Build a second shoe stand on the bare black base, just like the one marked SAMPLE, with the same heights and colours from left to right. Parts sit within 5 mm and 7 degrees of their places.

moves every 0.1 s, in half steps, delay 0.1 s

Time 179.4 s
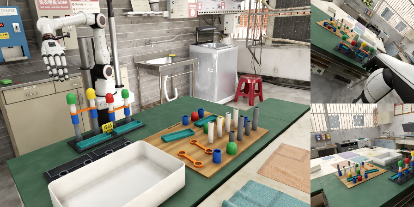C520 R368563554500600501550501413136t521485675i530648677m506649678r482650673l460647646e399493669

hold
R500494500
R500480500e500482500
R501464501e500464500
R501450501e500456500
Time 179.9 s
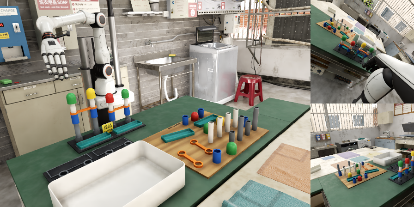C520 R368558554501600501549501413136t521485675i530648677m506649678r482650673l460647646e399489669

R500450500e500458500
R500452500e500458500
R501460501e500460500
R501464501e500460500
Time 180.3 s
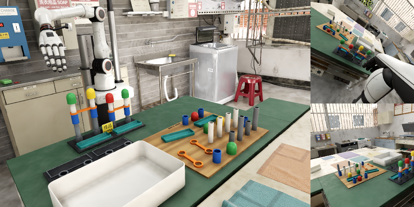C520 R368548554501600501549501413136t521485675i530648677m506649678r482650673l460647646e399480669

R500476500e500462500
hold
hold
hold
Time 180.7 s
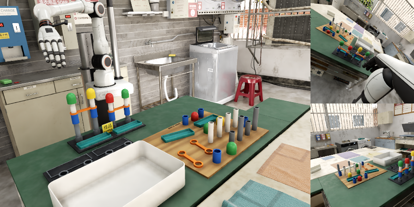C520 R368546554501600501549501413136t521485675i530648677m506649678r482650673l460647646e399475669

hold
hold
B502500500
B510499500
B522498500
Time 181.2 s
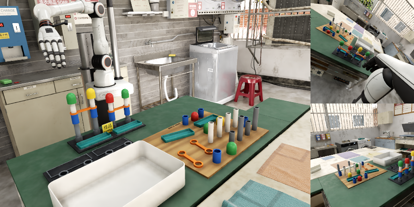C520 R368545554501600501549500413136t521484675i530648677m506649678r482650673l460647646e400475668

B534497500
B544496500
B552495500
B560494500
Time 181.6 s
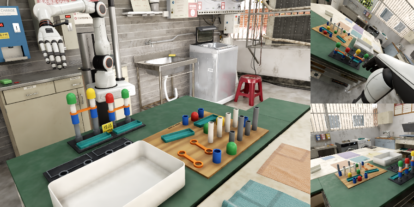C520 R375545540501600501549500413136t521484675i530648677m506649678r482650673l460647646e408475651

B563494500
B565494500
B564494500
B561494501
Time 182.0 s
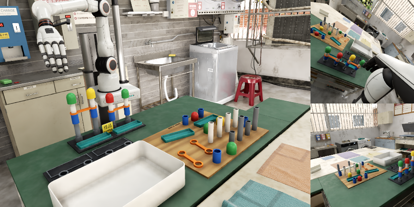C520 R386545514501600501549500413136t521484675i530648677m506649678r482650673l460647646e419475626

B554495501
B547496500
B537497500
B526497500
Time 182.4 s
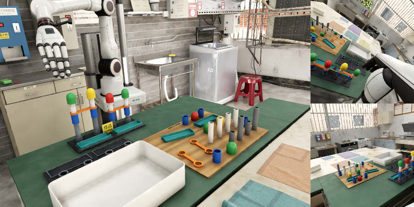C520 R396546493500600501550501413136t521484675i530648677m506649678r482650673l460647646e428475607

B514498500
hold
hold
hold
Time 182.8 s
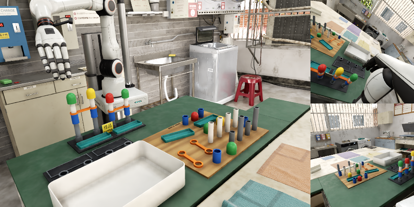C520 R398545488500600501550501413136t521484675i530648677m506649678r482650673l460647646e429475603

hold
hold
Rr500498500
Ri502500500m501500500r500472500l501489505
Ri503500500m502500500r501427480l505450508
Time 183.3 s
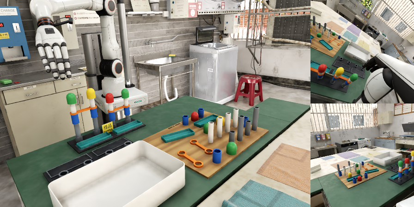C520 R398545488501600501550501413136t521485675i530648677m506649678r482647673l460646646e429475603

Ri503500500m503500500r503415438l510415480
Rr503448428l509427439
Rr502485455l506467439
Rl500498464
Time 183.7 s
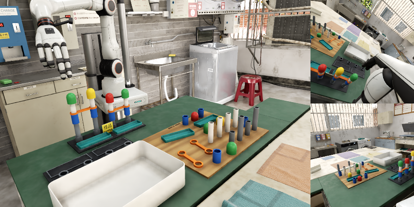C520 R398545488500600501549501413136t521484675i533648677m509649678r485557604l471553606e429475604

Rr501500497l500501492
R504496501t500502501i500494501m500497500r500501494l500501495
R524486498t500508501i500489501m500492500
R552476494t500513501i500487500m500488500
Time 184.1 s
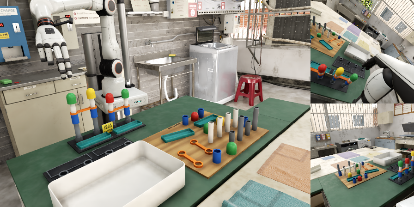C520 R399545488501600501549501413136t521485675i533643678m509647678r486557596l470555586e429475604

R580486489500498500500t500513501i500489500m500488500
R599504487i500489500m500488500
R603520486499498499500i500488500m500488500
R604522484497496497500i500489500m500488500
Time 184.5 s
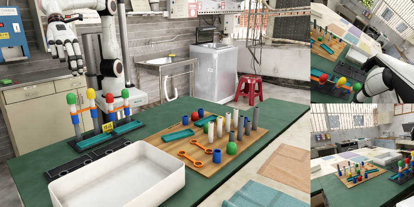C520 R417544486500600502550502414106t522501679i533627678m509631678r486557594l470555585e430476609

R603524486t500502498i500488500m500488500
R604524484497498497500t500508499i500488500m500488500
R606526486497496497500t500511500i500488500m500488500
R606526486496496496500t500512500i500488500m500488500
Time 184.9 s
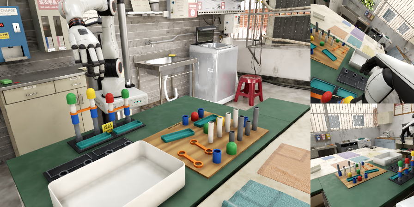C520 R439549482500600501552501415085t522506676i533611678m509614678r486557594l470555585e428476609

R603526486496496496500t500513500i500495500m500488500
R601524487t500512500i500496500m500495500
R606524486498496496500t500512500m500497500
R604524484t500511500
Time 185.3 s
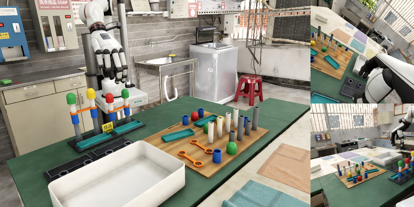C520 R461555478500600501554500416059t522522677i533602678m509603678r486557594l470555585e427475604

R604526484496496496500t500502500i500497500m500496500r500500499
R603524486496496496500t500511498i500493499m500493498r500501496l501501497
R604524487497496494500t500503500i501500500m501500500r500500499l501500500
R603524486497496494500t500507499i500499499m500499499r500500499l501500500
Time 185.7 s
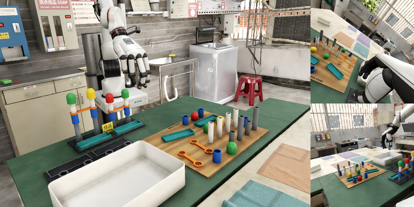C520 R484560474501600500557499418042t522533676i533597678m509597677r486557592l470556583e430476595

R604526484496496496500t500498501i500504500m500504501r500500502l500500502
R604526484497496497500l500500501
R603524486498496496500
R603524486498496496500
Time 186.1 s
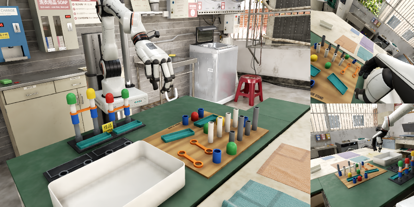C520 R507566471502600499559498419047t522533677i533600678m509601678r486557594l470556584e437478583

R603524486496496496500
R603524486
R600524486498498496500
R600524486498496496500
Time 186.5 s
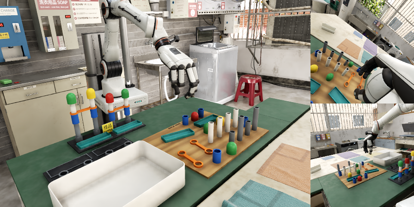C520 R529572467502600499561497421047t522532677i533601678m509601678r486557594l470555585e448482573

R601524484
R601524484496498496500
R604524484496496496500
R601524484
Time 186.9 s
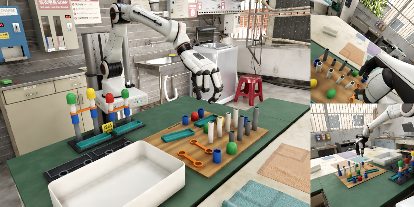C520 R552577463503600498563497422047t522532677i533601678m509601678r486557594l470555585e461491563

R601526484498498496500
R598528484498498496500
R586532486497498497500
R573536488
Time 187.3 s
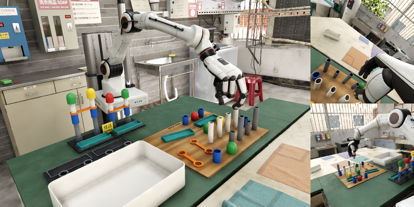C520 R574583460503600498565496424047t522532677i533601678m509601678r486557594l470555585e475505555

R549538491
R525534493
R507518495
R499504499
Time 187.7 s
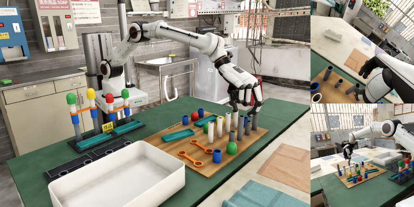C520 R584591458503600497565496424047t522532677i533601678m509601678r486557594l470555585e481512552

hold
hold
hold
hold
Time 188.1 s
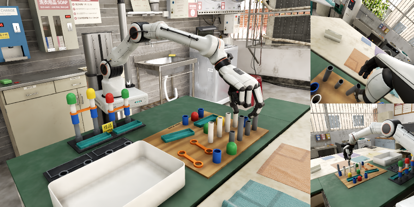C520 R584592458504600497565495424047t522532677i533601678m509601678r486557594l470555585e480512552

hold
R494496500
hold
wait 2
R493514502t500506500i500497500m500495500
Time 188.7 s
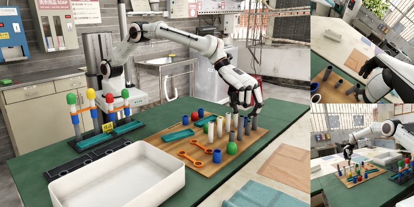C520 R583591458504600497565495424047t522532677i533601678m509601678r486557594l470555585e480511552

R489532503499498501500
R490540505i500496500m500495500
R494536503t500504500i500497500m500495500
R496530502t500504500i500497500m500495500
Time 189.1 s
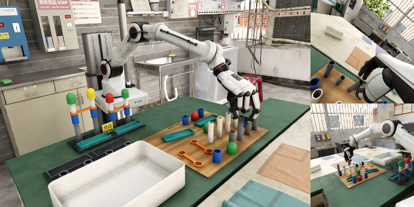C520 R582599459504600496565495425035t522539677i533596678m509594678r486557594l470555585e480512552

R497524500t499504500i500497500m500495500
R497514500t499504500i500497500m500495500
Rt500504500i500497500m500495500
Rt500504500i500497500m500495500
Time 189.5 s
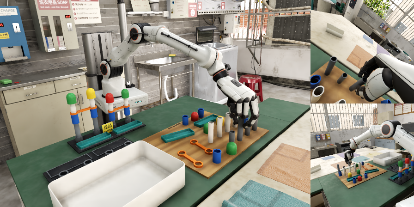C520 R582603459504600496565495425025t521544677i533592678m509588678r486557594l470555585e481513551

Rt500504500i500496500m500495500
Rt500504500m500495500
R496494502t500504500i500496500m500495500
R496478502t500499500i500496501m500499500
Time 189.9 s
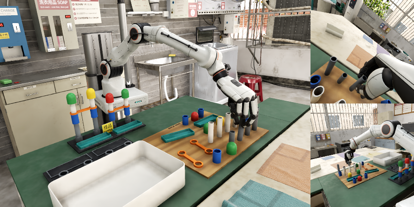C520 R582603459504600496565495425015t522548677i533588678m509582678r486557594l470555585e481513552

R496456502t500499500
R489430500t500503499i500501500m500498499
R476420500t500508498i500499498m500496498r500500498l500500498
R453414498500502500500t501511497i499497498m500494498r500500496l501500496
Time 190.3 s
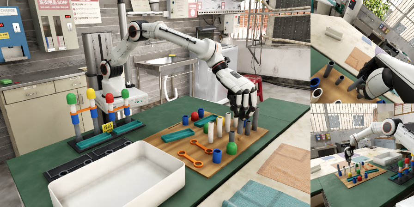C520 R580590458504600496565494425013t522549676i534587678m509580678r486557593l470555584e478508554

R432422497t501510497i499495498r500500496l501501496
R416436496t500509498r500500496l501501496
R404450496501502501500r500500496l501501496
R398466496r500501496
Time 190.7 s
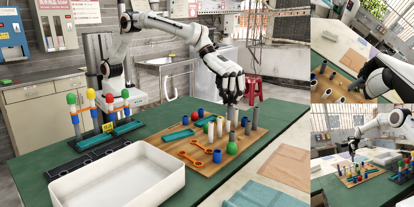C520 R563576458504600496564494424012t522550677i533587677m509579678r486557588l470557578e466496559

R394474495501504501500r500501496l500501497
R391484495r500501496l500501497
R391488495501504501500
R389494493r499501497l500501497
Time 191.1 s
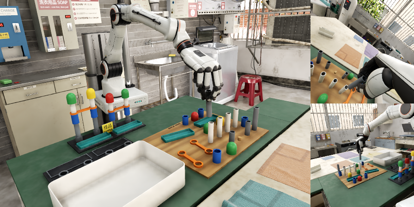C520 R540572457505600495562493422012t522550677i533587677m509579678r486558583l470558575e453487565

R392496493501504501500
R391500495r499502498l500501498
R391500495503504503500
R391500495503504503500
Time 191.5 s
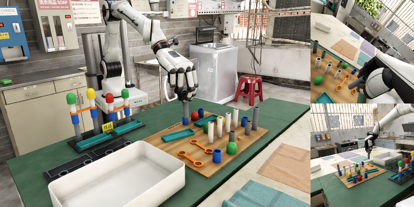C520 R517572456505600496560494420012t522550677i533587677m509579678r486560580l469559572e444482571

R389500493501504501500r500502499
R388502495
R391506495501504501500
R391512495
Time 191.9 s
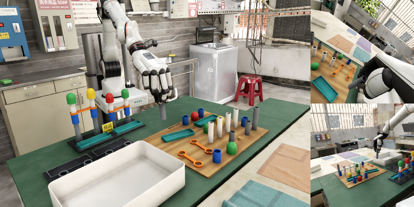C520 R494572455505600496558494419012t522550677i533587677m509579678r486561580l469559572e436479576

R395518496500502503500
R399528494500502503500
R404542496
R422556496501502501500
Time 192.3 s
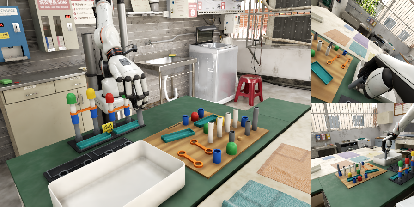C520 R472578454505600496557494418012t522550677i533587677m509579678r486561580l469559572e431479577

R446562499
R470556500500502503500
R486544501i500497499
R496524502
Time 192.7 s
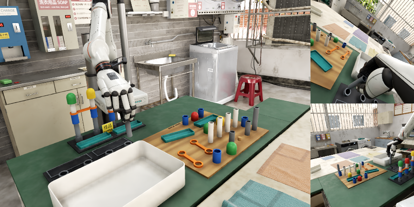C520 R464589454505600496556494417012t522550677i533587677m509579678r486561580l469559572e430480573

hold
hold
hold
hold
hold
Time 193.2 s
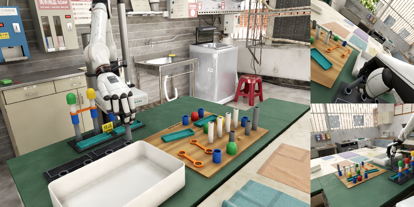C520 R464591454504600496556494417011t522550677i534587677m509579678r486561580l469559572e430480572

hold
R501498501t499509497m499495497
hold
R500498503
hold
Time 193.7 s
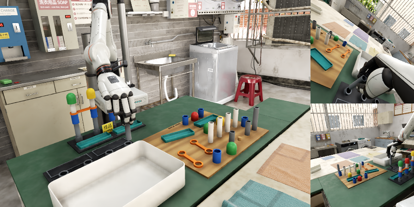C520 R464591454504600496556494417011t521551676i534587677m508579677r486561580l469559572e430480572

hold
R495512506
R490526507500500503500
R492526506
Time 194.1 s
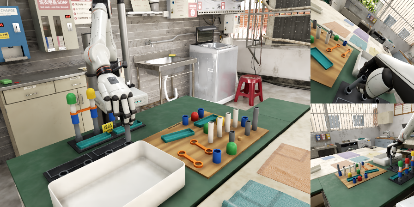C520 R463594455503600496556495417010t521551676i534587677m508578677r486561580l469559572e430480572

R497518503
R500520503
R500524503
R499528501
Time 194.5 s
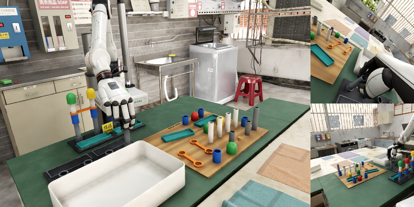C520 R463599455503600496556495417010t521551676i534587677m508578677r486561580l469559572e431481569

R499526501
R499518501
Rt500508498i499495499m500497499
hold
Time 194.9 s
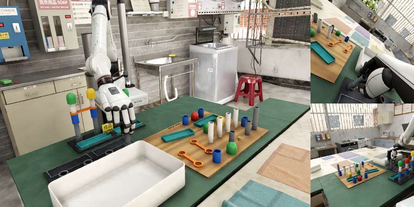C520 R463603455503600496556495417010t521552676i534588678m508578676r486561580l469559572e431482567

hold
R500502503t500504499i499497500m500499500
R500500503t500500499i500501500m500500499
Rt500499500m500501500
R500494503t500499500i500502499m500502500
R499468501t500498500i500502500m500503500
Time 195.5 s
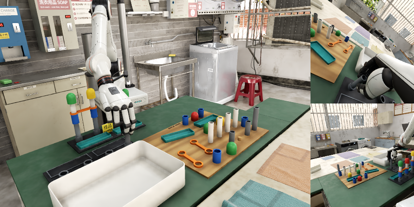C520 R463603455503600496556495417012t521550676i534589678m508578676r486561580l469559572e431482568

R499440501t500498500i500503500m500503500
R499428501t500491500i500508500m500512501r500497504l501498505
R500434503t500485500i500513500m500518501r500496505l500498505
R500462503t501486500m501516501r500497509l501498508
